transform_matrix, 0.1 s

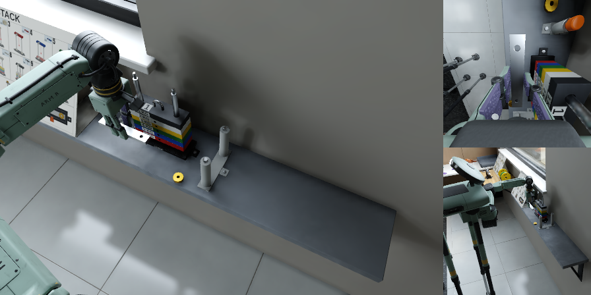R 695 217 116, 0 0 -100, 99 -15 0, 24. Base. Camera 262 -176 806, 54 15 -83, 30 -95 2
matrix: 0.146 0.989 0.001 0.695 0.989 -0.146 0.002 0.217 0.002 0.001 -1.000 0.116; gripper: 0.024
base: 0.000 0.000 0.000

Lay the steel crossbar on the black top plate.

matrix: 0.147 0.989 0.000 0.701 0.989 -0.147 0.002 0.201 0.002 0.000 -1.000 0.174; gripper: 0.013
